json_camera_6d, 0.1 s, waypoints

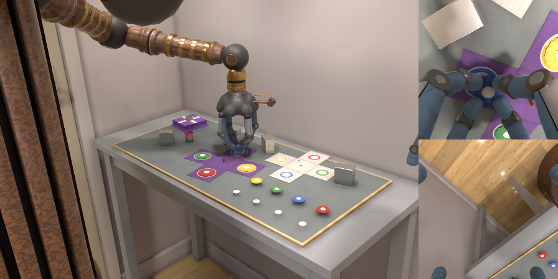R 447 61 698, 7 92 39, -64 -26 72, 195, tips 0 -110 179, 109 0 179, 0 109 179, -109 0 179. L 97 12 1385, 6 92 38, 47 31 -82, 25, tips 0 21 178, 23 0 179, 0 -24 178, -23 0 179. Camera 598, -7 -92 -39
{"right": {"position": [0.447, 0.061, 0.698], "rotation": [-0.762, 0.296, -0.576, -0.644, -0.255, 0.721], "gripper": 0.195, "thumb": [0.000, -0.110, 0.179], "index": [0.109, 0.000, 0.179], "middle": [0.000, 0.109, 0.179], "ring": [-0.109, 0.000, 0.179]}, "left": {"position": [0.097, 0.012, 1.385], "rotation": [0.878, -0.232, 0.418, 0.474, 0.308, -0.825], "gripper": 0.025, "thumb": [0.000, 0.021, 0.178], "index": [0.023, 0.000, 0.179], "middle": [0.000, -0.024, 0.178], "ring": [-0.023, 0.000, 0.179]}}

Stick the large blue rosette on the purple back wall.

{"right": {"position": [0.447, 0.061, 0.698], "rotation": [-0.763, 0.296, -0.575, -0.643, -0.256, 0.722], "gripper": 0.195, "thumb": [0.000, -0.110, 0.179], "index": [0.109, 0.000, 0.179], "middle": [0.000, 0.109, 0.179], "ring": [-0.109, 0.000, 0.179]}, "left": {"position": [0.098, 0.008, 1.395], "rotation": [0.867, -0.249, 0.432, 0.494, 0.308, -0.813], "gripper": 0.023, "thumb": [0.000, 0.020, 0.178], "index": [0.020, 0.000, 0.177], "middle": [0.000, -0.022, 0.178], "ring": [-0.020, 0.000, 0.177]}}
